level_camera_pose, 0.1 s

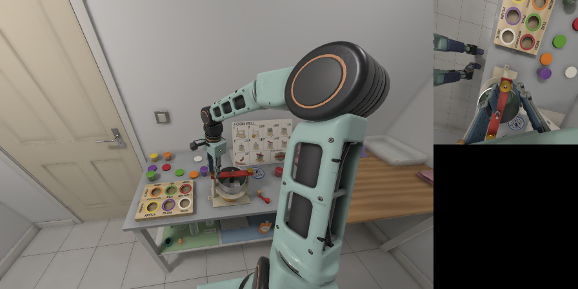R -13 496 468, 0 100 0, -60 0 80, 36. Base. Camera 1557, 0 59 80, 100 0 0
R497624367500600500440500580036 B500500500

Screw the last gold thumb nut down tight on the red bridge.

R497624367500600500408500540036
